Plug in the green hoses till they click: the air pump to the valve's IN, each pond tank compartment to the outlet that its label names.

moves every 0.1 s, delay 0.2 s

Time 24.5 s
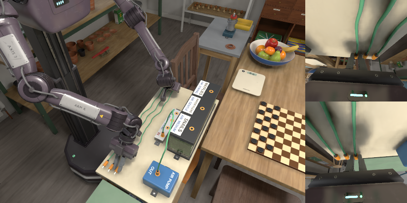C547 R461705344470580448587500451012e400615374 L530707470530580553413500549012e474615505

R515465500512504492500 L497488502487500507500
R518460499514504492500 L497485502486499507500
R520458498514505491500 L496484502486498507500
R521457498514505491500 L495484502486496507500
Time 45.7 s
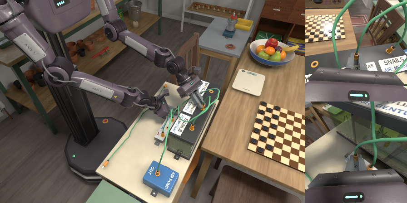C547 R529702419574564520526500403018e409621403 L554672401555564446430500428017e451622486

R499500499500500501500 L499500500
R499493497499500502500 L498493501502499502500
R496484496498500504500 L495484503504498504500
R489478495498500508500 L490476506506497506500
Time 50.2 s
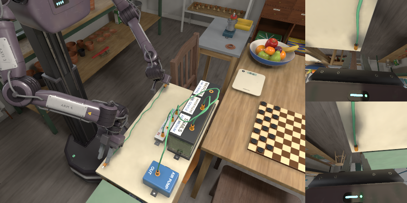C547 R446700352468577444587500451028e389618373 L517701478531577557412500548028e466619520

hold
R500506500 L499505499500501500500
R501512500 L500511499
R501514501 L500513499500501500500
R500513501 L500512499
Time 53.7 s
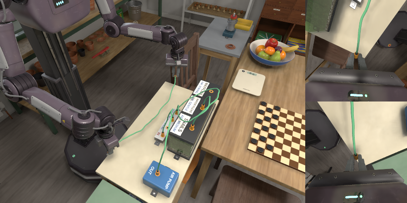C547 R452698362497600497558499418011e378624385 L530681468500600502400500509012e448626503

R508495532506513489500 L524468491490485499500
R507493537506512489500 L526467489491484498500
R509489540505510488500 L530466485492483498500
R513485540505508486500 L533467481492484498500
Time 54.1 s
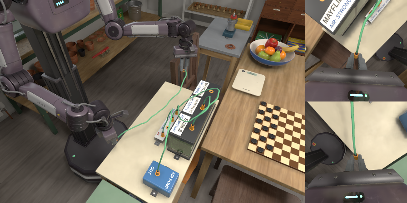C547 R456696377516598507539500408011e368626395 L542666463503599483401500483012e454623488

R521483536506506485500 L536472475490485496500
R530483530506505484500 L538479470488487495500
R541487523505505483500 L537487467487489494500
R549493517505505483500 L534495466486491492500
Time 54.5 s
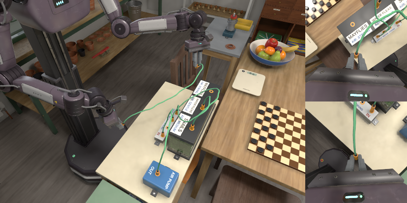C547 R466689393538592512529500404011e361626400 L558654452512595470408499461012e464617482

R553499511504505484500 L527503469485494491500
R554503506503506485500 L520508472485497491500
R554507503503507486500 L512513476485499491500
R551509501502507487500 L505516481486500492500
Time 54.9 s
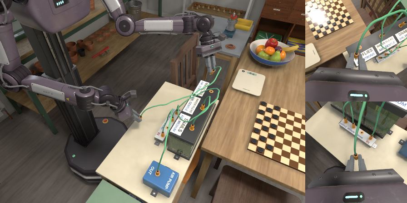C547 R486688398557581513522500403011e366627401 L570654439524586454412500453012e467613479

R545510499501507489500 L497517485487501492500
R538510498501506491500 L494515489488502493500e494500492
R528508498501505493500 L492512492491502495500
R519506498500503496500 L493508495494502497500
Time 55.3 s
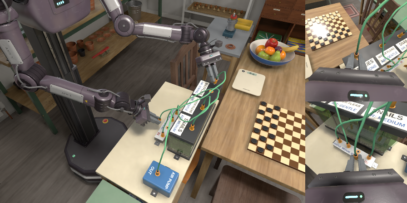C547 R510693397573568508511500401011e384628403 L571662431533570436411500454012e464613474

R510503499500502498500 L494505498497501498500
R504500500 L496502499498501499500
R500500500
hold
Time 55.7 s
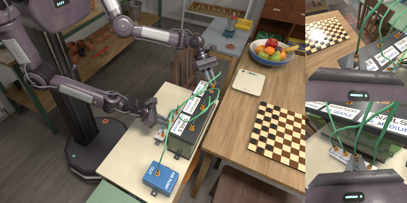C547 R516695397576565505507500400011e389627403 L569665429534564431410500455012e463613474

L499499500
hold
hold
R499505500500500499500 L499505501
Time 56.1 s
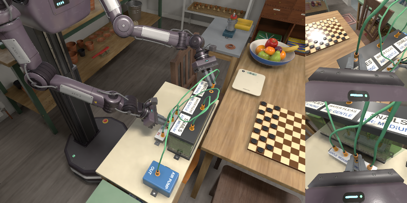C547 R516695397576565506507500400011e390627403 L569665429534564431410499456012e464613474

R499511500500500498500 L499511501500500499500
R499511500 L499510501
R499508500 L498507500
R498507500501500501500 L498506500501500501500
R497510500501500502500 L498509500
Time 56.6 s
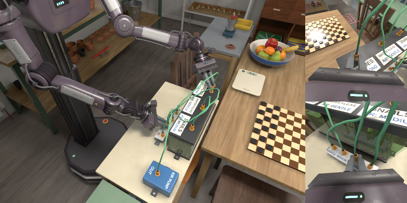C547 R516699396577563506507500400011e391627403 L570669429534564431410500456012e465613475

R496514499500500503500 L498513500501500503500
R495517499500500505500 L498517500501500504500
R494520498500501506500 L498518500502500505500
R493523498500501507500 L498521499
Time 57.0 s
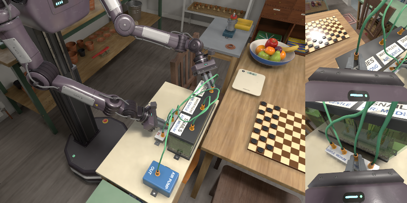C547 R516701396578563506508500400011e393626403 L569670429534564431410500456012e466613476

R493524498500500508500 L498523499503499505500
R492524498 L498525499
R492525497 L498523499504500505500
hold
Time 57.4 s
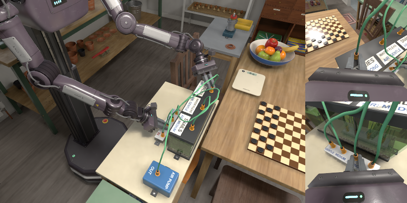C547 R516702396577564506508501400012e396626402 L569672429533564430410498455012e469612478

R494517498500501506500 L498515500503500503500
R496509499500501503500 L498507500502500501500
R498502499499501501500 L498502500502500500500
R499497500499500500500 L498497501502499499500
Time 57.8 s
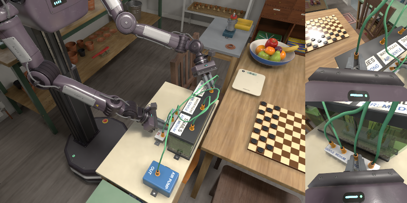C547 R516702396577563506508501400011e394627403 L569672429533564430410499456012e467613477

R499496500
L498496501500500499500
hold
hold
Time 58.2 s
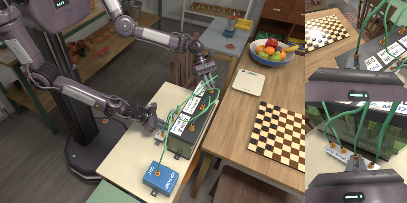C547 R516702396577564506508500400011e392627403 L569672429534565432411500455012e465614476

hold
hold
R498498500500500500500 L497498501500500500500
hold
hold
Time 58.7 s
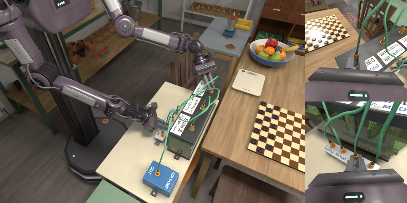C547 R516702396576564506508500400011e392627403 L569672429534565432410500455012e465614476

hold
hold
R498498500500500499516 L497498501500500500516
hold
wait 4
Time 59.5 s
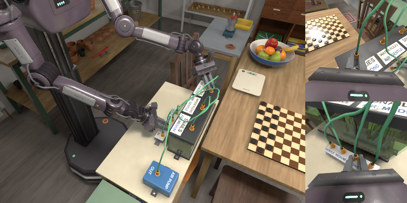C547 R516701396577564506508500400027e392627403 L569672429534565432410500455015e465614476

L499500500e505501505
Le506504513
L499500500e507505520
Le508504522
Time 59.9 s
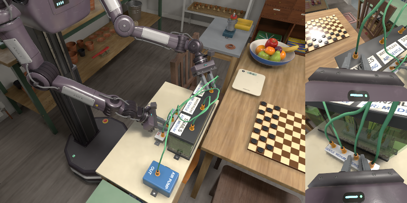C547 R515702396577564506508500400027e392627403 L569671429534565432411500455028e465614477

L498499500499500499500e509503523
Le509502523
Le510500522
Le511499521
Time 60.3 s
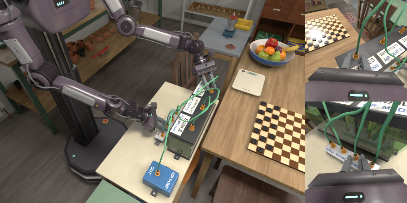C547 R516702396577564506508500400027e392627403 L569672429535564432411500455028e467617486

Le512497521
Le512496520
Le512495520
Le513494519
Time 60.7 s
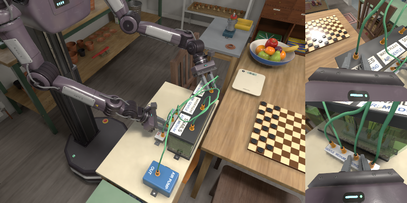C547 R516702396577564506508500400027e392627403 L569672429535564431411500455028e471617498

Le513493518
Le513491516
Le514490515
Le514490515
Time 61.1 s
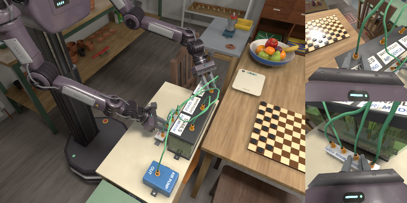C547 R516702397577564506508500400027e392627403 L569672429535564431411500455028e476615507

R496492500 L497491503e509492516
R491482499500501499500 L495482507e503496515
R486474498 L492475512
R482470497 L489471515
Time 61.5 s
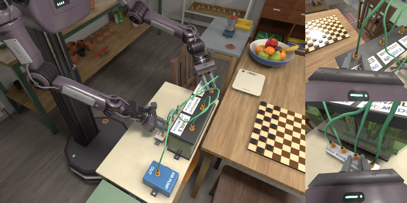C547 R515700397577564506508500400027e391627403 L569671430535564431411500455028e479612513

R477466496500500501500 L485471522502500501500
R473464495500500503500 L480475529503500502500
R471465494500499505500 L476481534504500502500
R470468493499500506500 L473487537505501503500
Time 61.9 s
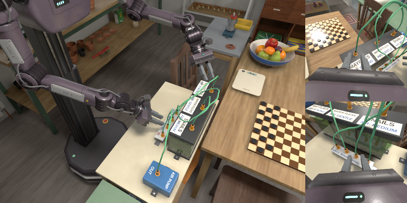C547 R506686395576564505507500400027e375628404 L564658439534566433411500455028e474613526

R473473493499500506500 L474491534505501503500
R476477493500500505500 L478493530505500502500
R481481494500500504500 L482495524504500502500
R486486495500500503500 L486496518503500502500
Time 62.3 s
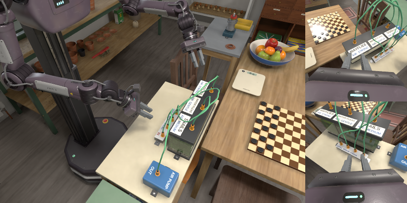C547 R494672393571571505507500400027e366627403 L553652454531571437410500455028e468612539

R491492497 L492497510
hold
hold
hold
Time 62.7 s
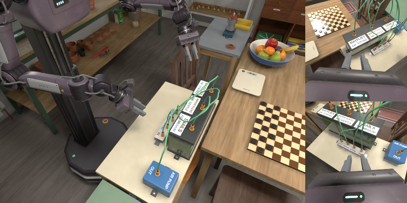C547 R489667391568573505507500400027e364627403 L549651461530574440411500455028e466610543

hold
L498499500
L497499500
hold
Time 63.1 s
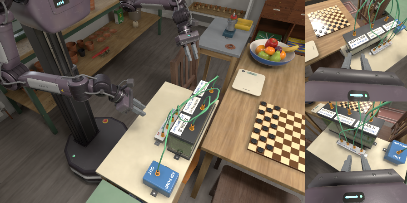C547 R489667391568573505507500400027e364627403 L549651461530574440411500455028e466610543

L498499499
hold
hold
hold
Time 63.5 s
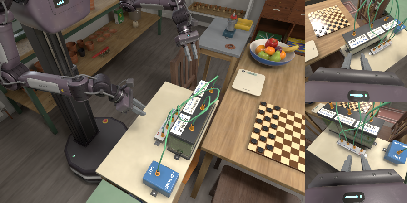C547 R489667391568573505507500400027e364627403 L549651461530574440411500455028e466610543

hold
hold
hold
hold
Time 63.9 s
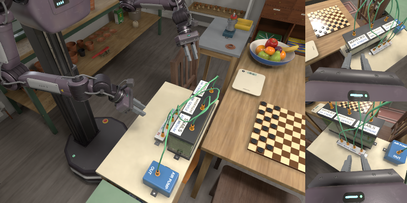C547 R489667391568573505507500400027e364627403 L549651461530574440411500455028e466610543

hold
hold
hold
hold
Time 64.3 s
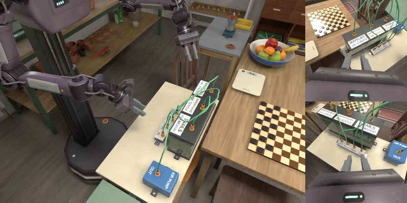C547 R489667391568573505507500400027e364627403 L549651461530574440411500455028e466610543

done
